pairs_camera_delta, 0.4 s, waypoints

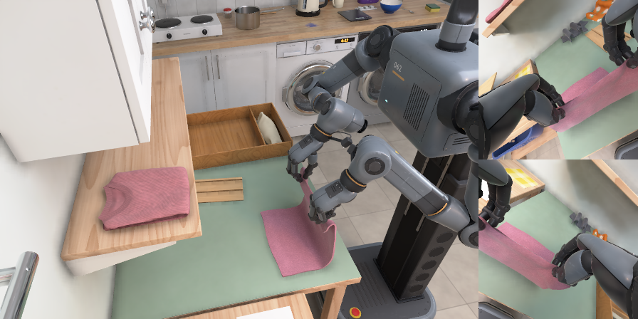R 199 51 1039, 15 77 62, -97 22 -5, 0, tips 17 41 122, 25 59 124, 6 57 123, -14 43 56. L 233 153 914, 14 72 68, 97 -23 5, 2, tips 17 -38 123, 24 -57 124, 6 -56 123, -14 -43 56. Base. Camera 1699, -5 -77 -64

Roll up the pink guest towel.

R: position x=-56 y=-38 z=-44 rotation rx=-0.6 ry=-1.8 rz=+2.2 thumb thumb_x=+1 thumb_y=+13 thumb_z=-5 index index_x=-1 index_y=-8 index_z=-3 middle middle_x=+0 middle_y=-6 middle_z=-2 ring ring_x=+0 ring_y=+0 ring_z=+0 | L: position x=-56 y=-37 z=-44 rotation rx=-0.6 ry=-1.8 rz=+2.2 grip=-2 thumb thumb_x=+2 thumb_y=-15 thumb_z=-6 index index_x=-1 index_y=+8 index_z=-3 middle middle_x=+0 middle_y=+5 middle_z=-2 ring ring_x=+0 ring_y=+0 ring_z=+0 | base forward=+0 left=+0 turn_left=+0.0
